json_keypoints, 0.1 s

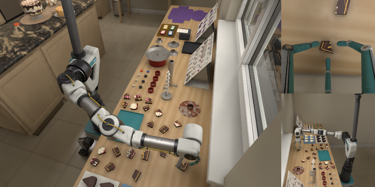R 758 -336 47, -1 1 -100, 45 89 0, 59, tips 0 -36 200, 31 18 199, -32 18 200. Base. Camera 703 -763 1002, -25 65 -72, 95 31 -5
{"arm": {"points": [759.4, -336.6, 167.2, 740.6, -371.2, 47.1, 776.3, -300.4, 47.3], "thumb": [0.0, -35.8, 199.8], "index": [31.1, 18.0, 199.4], "middle": [-31.6, 18.1, 200.0]}, "base": [0.0, 0.0, 0.000]}

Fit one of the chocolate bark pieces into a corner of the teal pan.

{"arm": {"points": [760.7, -343.6, 167.1, 742.4, -379.3, 47.2, 778.3, -308.3, 47.0], "thumb": [0.0, -35.9, 199.8], "index": [31.2, 17.9, 199.4], "middle": [-31.8, 18.1, 200.0]}, "base": [0.0, 0.1, 0.000]}
